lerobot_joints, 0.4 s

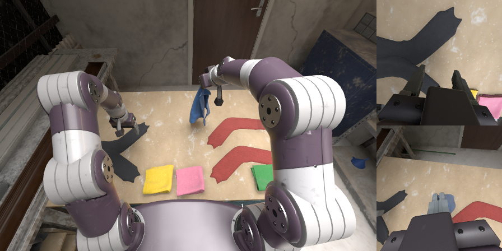R joints -9 4 32 83 28 20 -37, 589 -66 1162, 65 27 -71, 39 -92 1, 3. L joints 14 29 19 95 3 33 -15, 480 286 959, 9 0 -100, 1 -100 0, 62. Torso joints 731. Base. Head 0 52. Camera 18 0 1600, 62 0 -79, 0 -100 0
{"right_j1.pos": -9.3, "right_j2.pos": 4.3, "right_j3.pos": 31.6, "right_j4.pos": 82.7, "right_j5.pos": 28.1, "right_j6.pos": 19.5, "right_j7.pos": -36.6, "right_grip.pos": 3, "left_j1.pos": 13.8, "left_j2.pos": 28.8, "left_j3.pos": 18.5, "left_j4.pos": 94.9, "left_j5.pos": 2.6, "left_j6.pos": 32.7, "left_j7.pos": -15.4, "left_grip.pos": 66, "t1.pos": 731.1, "forward.pos": 0.0, "left.pos": 0.0, "turn_left.pos": 0.0, "pan.pos": 0.0, "tilt.pos": 51.9}

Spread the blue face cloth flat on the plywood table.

{"right_j1.pos": -16.4, "right_j2.pos": 2.9, "right_j3.pos": 31.8, "right_j4.pos": 83.8, "right_j5.pos": 28.2, "right_j6.pos": 19.8, "right_j7.pos": -36.5, "right_grip.pos": 0, "left_j1.pos": 13.8, "left_j2.pos": 28.8, "left_j3.pos": 18.5, "left_j4.pos": 94.9, "left_j5.pos": 2.7, "left_j6.pos": 32.6, "left_j7.pos": -15.4, "left_grip.pos": 66, "t1.pos": 731.1, "forward.pos": 0.0, "left.pos": 0.0, "turn_left.pos": 0.0, "pan.pos": -0.1, "tilt.pos": 51.9}
